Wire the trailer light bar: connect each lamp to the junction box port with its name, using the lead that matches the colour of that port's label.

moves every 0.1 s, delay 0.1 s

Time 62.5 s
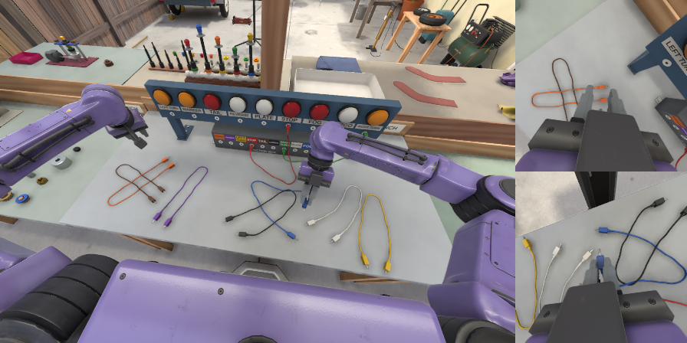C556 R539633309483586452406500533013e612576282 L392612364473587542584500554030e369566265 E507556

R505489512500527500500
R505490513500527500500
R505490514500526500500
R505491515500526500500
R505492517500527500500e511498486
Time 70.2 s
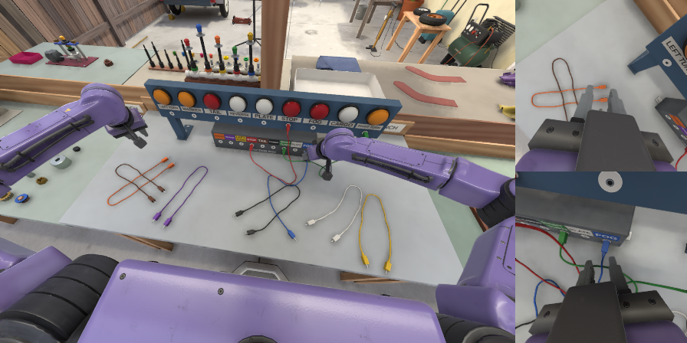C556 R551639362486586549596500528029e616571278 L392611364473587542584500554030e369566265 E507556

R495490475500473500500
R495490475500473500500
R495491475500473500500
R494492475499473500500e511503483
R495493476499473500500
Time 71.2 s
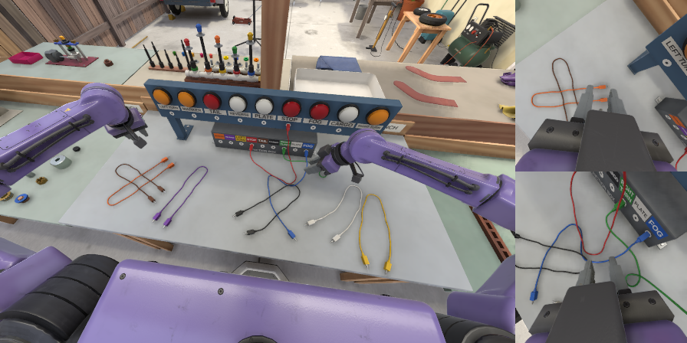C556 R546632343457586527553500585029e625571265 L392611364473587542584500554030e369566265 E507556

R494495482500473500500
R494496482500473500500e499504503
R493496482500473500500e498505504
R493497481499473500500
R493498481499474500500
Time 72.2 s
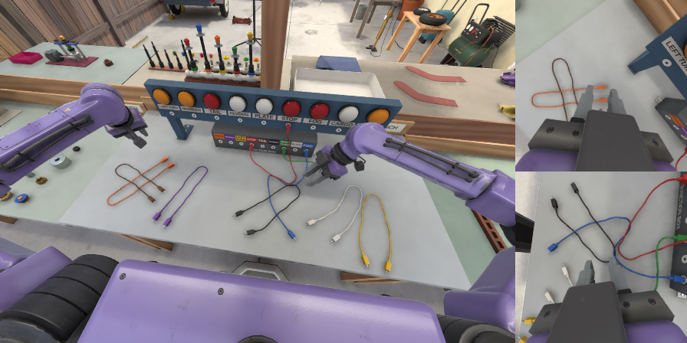C556 R541629327450586492483500599029e623573268 L392611364473587542584500554030e369566265 E507556

R492500476500473500500e493502510
R492501476500473500500e494504509
R492501476500473500500e492503512
R492502476499474500500e491504512
R492502477499474499500
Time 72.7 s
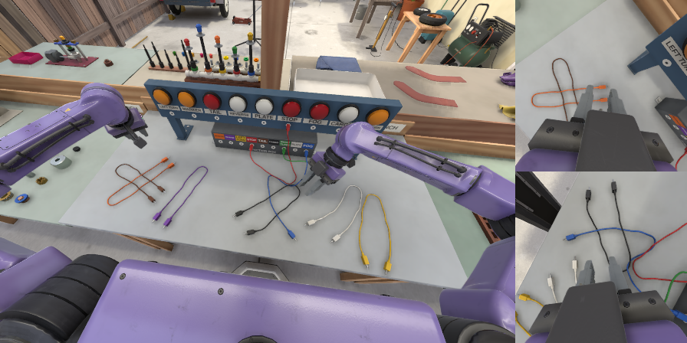C556 R538630318456586474448499586029e621573272 L392611363473587542584500554030e369566265 E507556

R491502477500474500500
R492503478500473500500
R492504478500473500500
R492504478500473500500
R492504479500473500500
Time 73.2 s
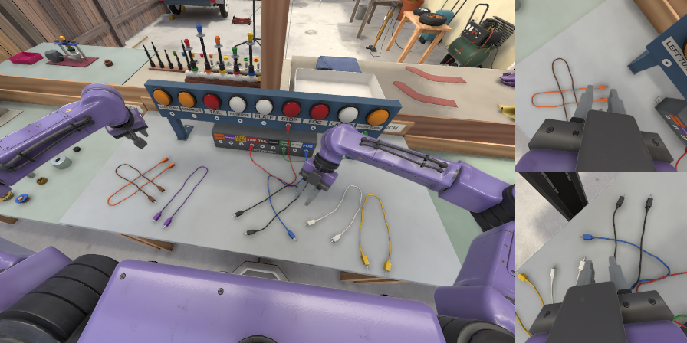C556 R535631309469586460421500562029e617574277 L392611363473587542584500554030e369566265 E507556

R492505480500474500500e487504514
R493505481500474500500
R493506482500474500500
R493506482500473500500
R493507483500473500500
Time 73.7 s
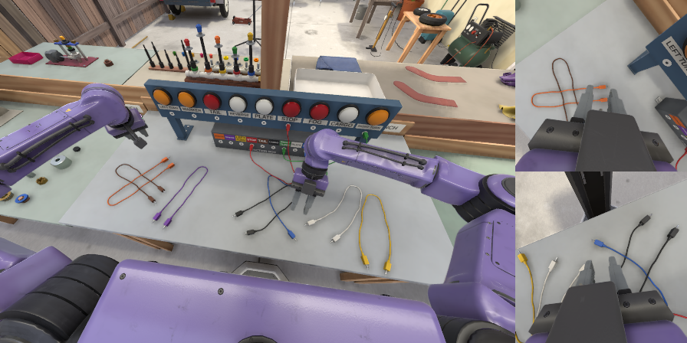C556 R532633301485586452405500530029e611575282 L392611363473587542584500554030e369566265 E507556

R493507484500473500500
R494508485500474499500e481505515
R495508486500474500500
R495509487500474500500
R495508489500473500500
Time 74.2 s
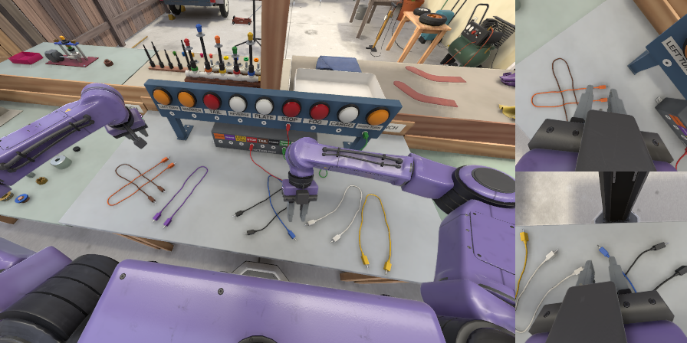C556 R529636295503586450400500494029e604576288 L392611363473587542584500554030e369566265 E507556

R495509490500473500500
R496509492500473500500
R497510493500473500500e482509510
R497511494500474500500
R497511495500475500500
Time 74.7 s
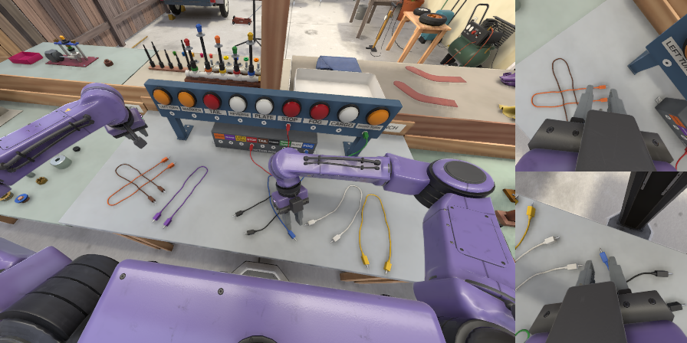C556 R528640291521586454409500458029e597577293 L392611363473587542584500554030e369566265 E507556

R498509496500478500500
R499507498501483500500
R499504499501489500500
hold
R500501499500498500500
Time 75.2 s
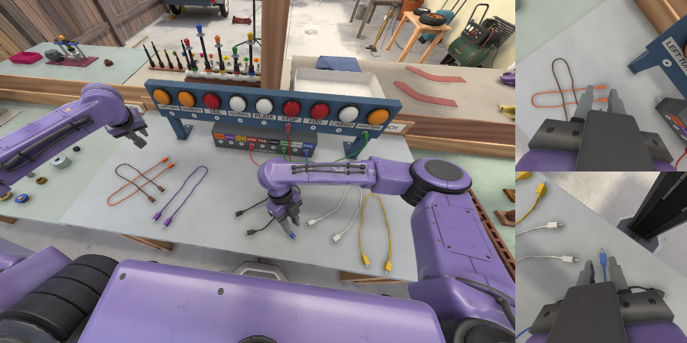C556 R527643290532587462423500437029e591580296 L392611364473587542584500554030e369566265 E507556

hold
hold
hold
R502514497499503500500
R503526495499506500500
R504532494
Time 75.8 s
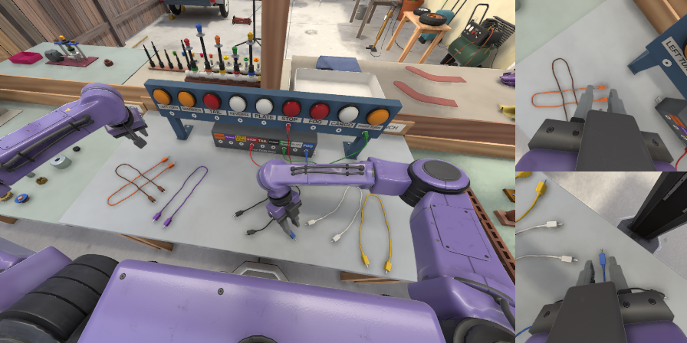C556 R527645290532586461422500437029e591581296 L392611364473587542584500554030e369566265 E507556

R503528496e503522494
R501519498e501516496
R500511500
hold
hold
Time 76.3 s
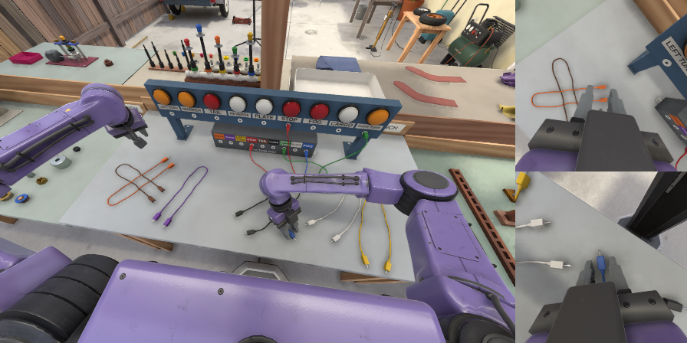C556 R528654289530586459420500440029e591588294 L392611364473587542584500554030e369566265 E507556

hold
R500500500500500500471
hold
hold
hold
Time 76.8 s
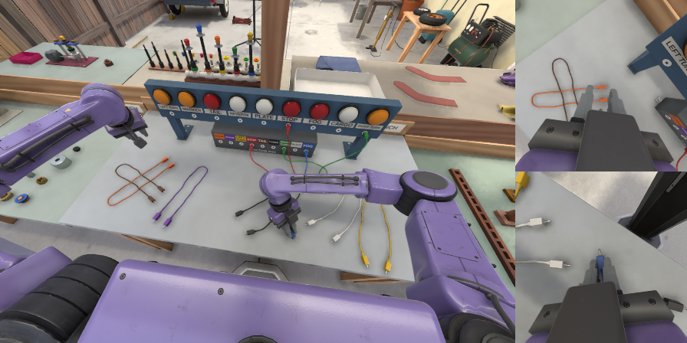C556 R528654289530586459420500440013e591589294 L392611364473587542584500554030e369566265 E507556

hold
hold
R500496500500505500500
R501491500500510500500
R501484501500517500500
R502480502500521500500
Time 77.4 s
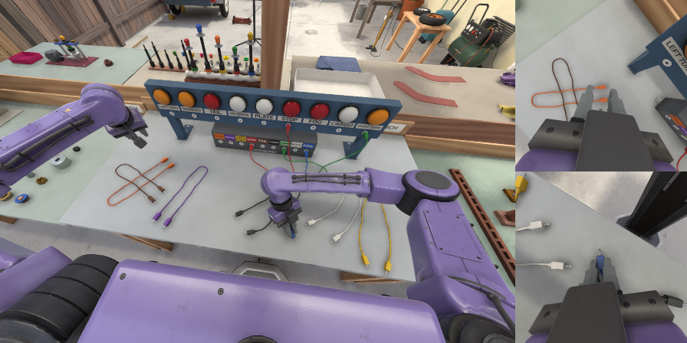C556 R528653289528586458417500445013e592588294 L392611363473587542584500554030e369566265 E507556

R503477504500524500500e519487492
R503477505500526500500
R503477506500527500500
R504478507499527500500
R504479508500527500500
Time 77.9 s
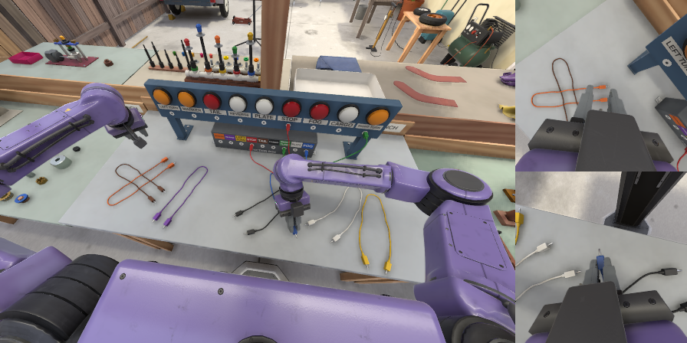C556 R529644290512586451403500475013e599582291 L392611363473587542584500554030e369566265 E507556

R505480509500526500500
R505480511500526500500e519491486
R505481511500526500500
R506482513500527500500
R506483513500527500500
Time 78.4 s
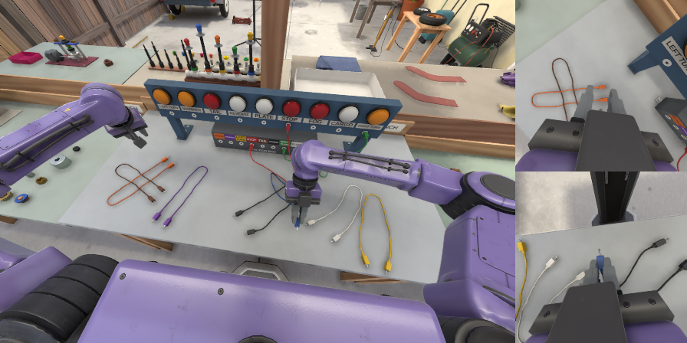C556 R531636294494586450401500511013e608577286 L392611363473587542584500554030e369566265 E507556

R507484514500526500500
R507484515500526500500
R507485516500526500500
R507486516500526500500e516495482
R507487517500526500500e515498481
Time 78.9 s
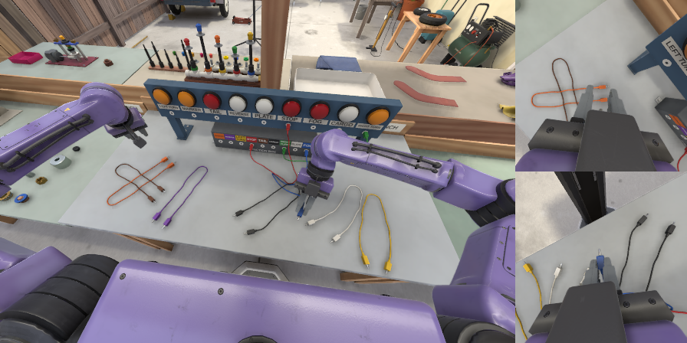C556 R533629300477586455411500546013e615574279 L392611364473587542584500554030e369566265 E507556

R507488517500527500500
R507488518500527500500
R507488519500527500500
R508489520500526500500
R508490521500526500500
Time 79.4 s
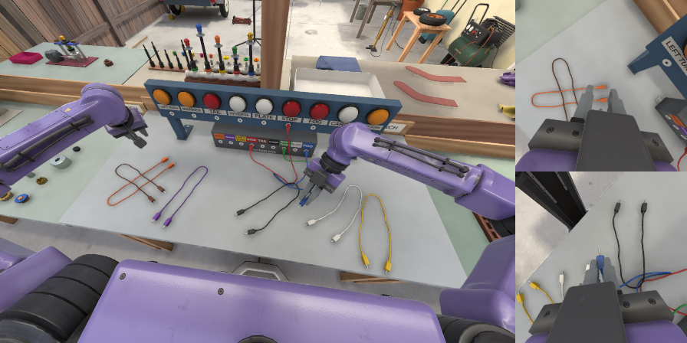C556 R536625307462586466434500575013e620572272 L392611364473587542584500554030e369566265 E507556

R508490521500526500500
R508491521500527500500
R508491522500527500500
R508492522500527500500e507500488
R508492523501526500500
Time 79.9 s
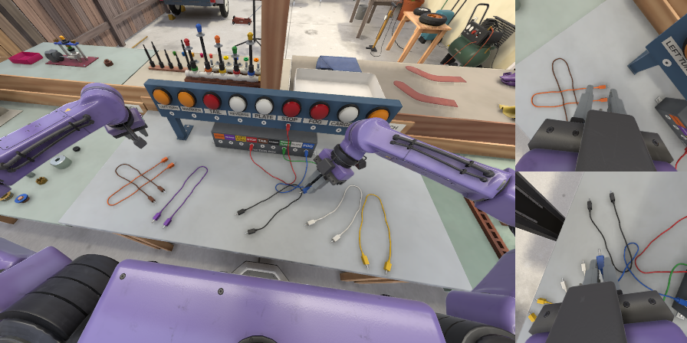C556 R539621316453586482464500593012e624570267 L392611363473587542584500554030e369566265 E507556

R508493523501526500500
R508493523501527500500
R508494524500527500500
R508494524500527500500
R508495524500526500500
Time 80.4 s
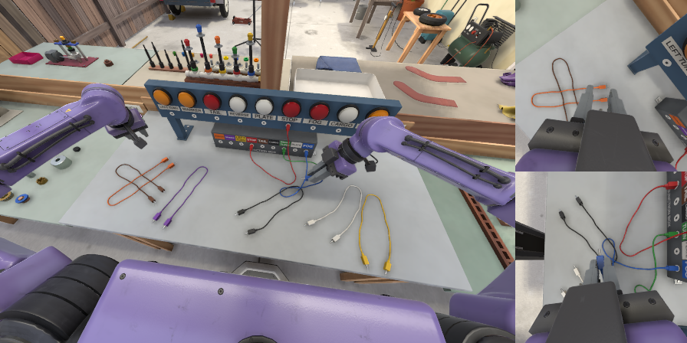C556 R542619325450586500500500600012e626570263 L392611364473587542584500554030e369566265 E507556

R507495525500526500500
R507496525500526500500
R507496525500527500500
R507496525501527500500e500498500
R507496525501527500500
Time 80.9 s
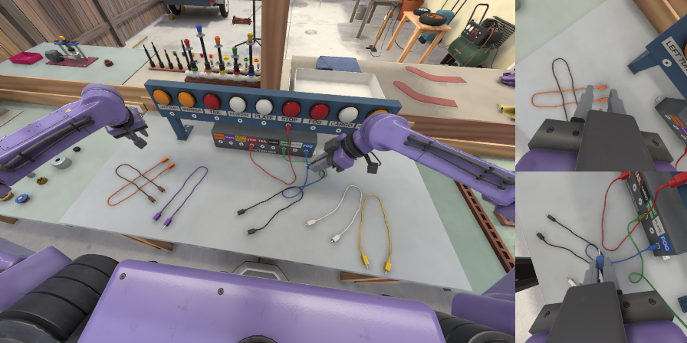C556 R545617335453586517535501594012e626568262 L392611363473587542584500554030e369566265 E507556

R507497525500527500500
R506497525500527500500
R506498525500526500500
R506497525501526500500
R506498525500526500500
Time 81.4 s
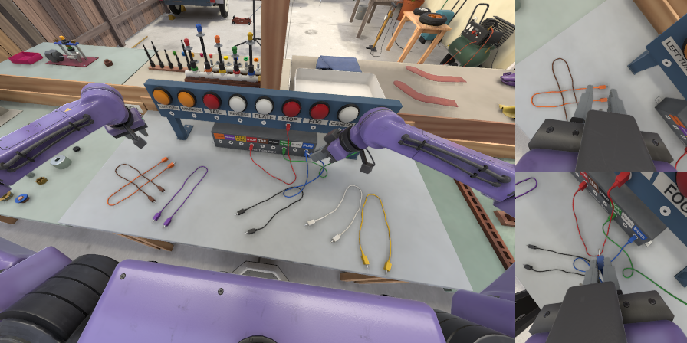C556 R547616345462586533566500575012e625566264 L392611363473587542584500554030e369566265 E507556

R506498525500527500500e491494514
R505499525500527500500
R505499525500527500500
R505499525501527500500
R504499525500527500500
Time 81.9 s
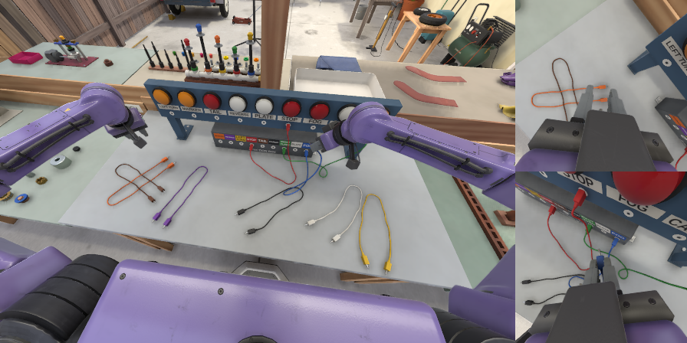C556 R549615355476587544589501546012e621563269 L392611363473587542584500554030e369566265 E507556

R504500524500527500500
R504500524500527500500e481493522
R504500524500526499500
R503500523500526499500
R502500522501526500500
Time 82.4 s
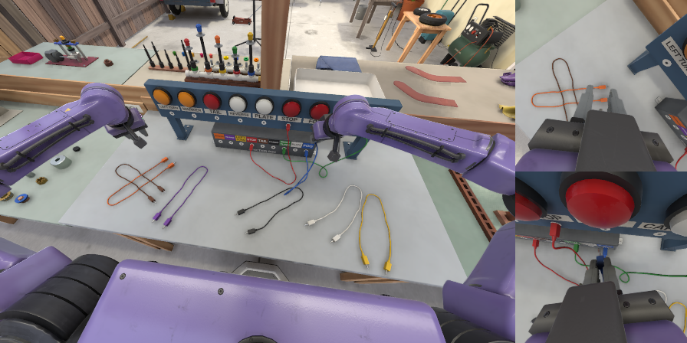C556 R551615364494587549599500512012e615559277 L392611364473587542584500554030e369566265 E507556

R502500518501522500500
R501500514501517500500
hold
hold
hold
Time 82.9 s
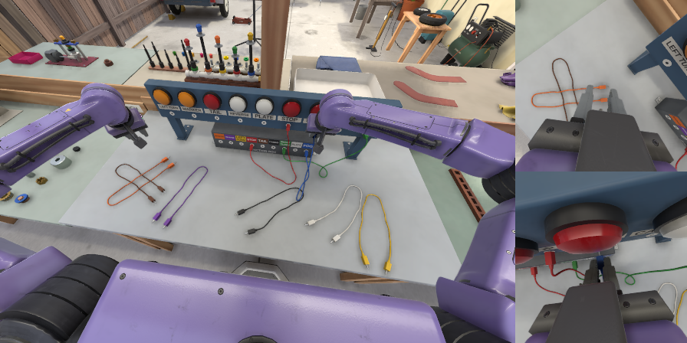C556 R552616370507586550599500487012e607556284 L392611363473587542584500554030e369566265 E507556

hold
hold
R500499503
R501499507501500500500
R501500509
R502500509
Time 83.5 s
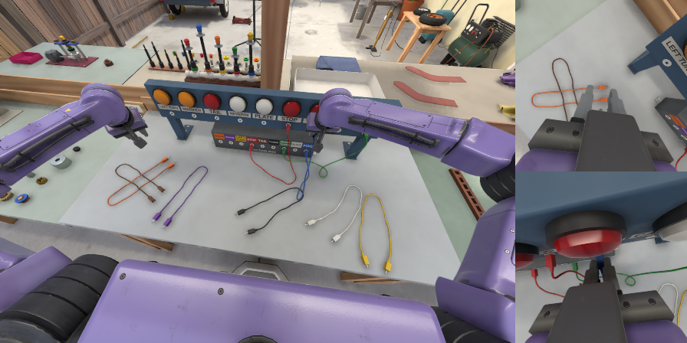C556 R552615372507586550599500486012e606556285 L392611364473587542584500554030e369566265 E507556

R502500510
R502500511
R502500514e494505506
R503500517e493506507
R503500517502500499500
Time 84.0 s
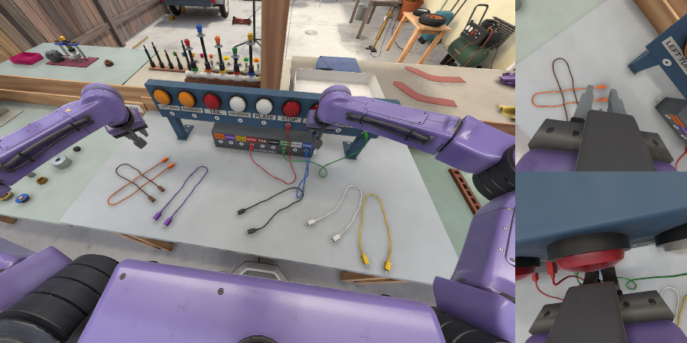C556 R552615375507587550599500486012e604556287 L392611364473587542584500554030e369566266 E507556

R503500517504500499500
R503500515507501499500
R503500512
R502500508504500500500
R502500504501500500500
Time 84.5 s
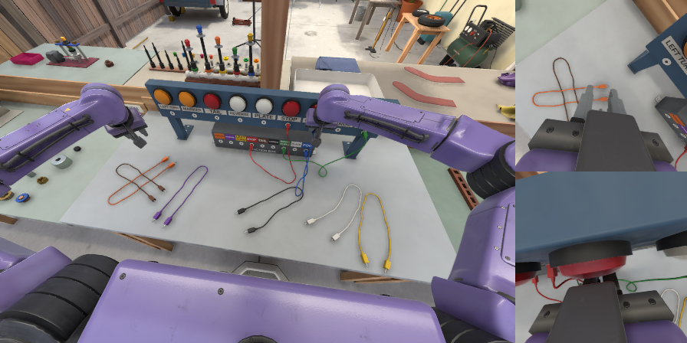C556 R552615378508586551599500486013e603557289 L392610364473586542584500554030e369566267 E507556

R501500504500500500500
R501500504
hold
hold
hold
R501500504501500500517
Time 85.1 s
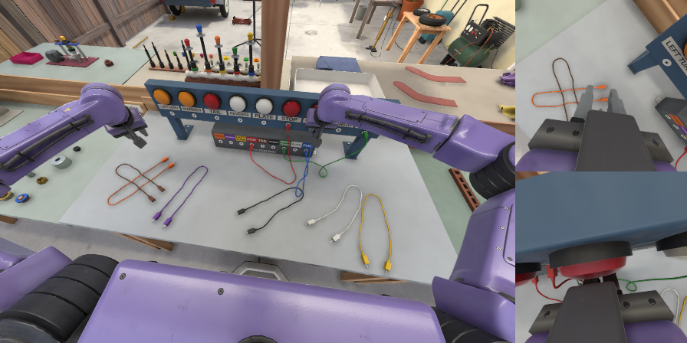C556 R552615376507586550599500485012e604557287 L392611364473587542584500554030e369566266 E507556

hold
hold
hold
R500499497500498500500
R499497491499493500500
